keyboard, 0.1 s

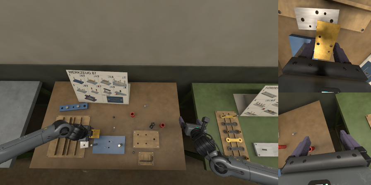R 301 715 96, 10 78 62, 99 0 -15, 94. L -344 877 25, 0 100 0, 0 0 100, 58. Base. Head 0 69. Camera 951, 0 93 36, 100 0 0

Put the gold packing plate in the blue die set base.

L> d26 r1 s3 x10
